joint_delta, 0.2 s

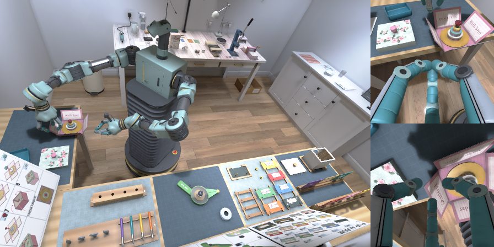R joints 80 24 -65 58 117 -129 -103, 634 -236 100, 0 0 -100, -100 3 0, 37, tips 0 -27 146, 23 13 147, -23 13 147. L joints 95 29 -122 123 9 -42 -131, 498 -49 105, 51 -72 -47, -58 -69 44, 0, tips 0 7 146, 5 -5 147, -8 -4 147. Torso joints 308. Base. Camera 887 604 987, -64 -25 -72, -54 82 19

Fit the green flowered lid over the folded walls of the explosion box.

R501509497519508497512499t500500500i500500500m500500500 L502499500509504489501500t500497498i496503497m506502498 B536511543
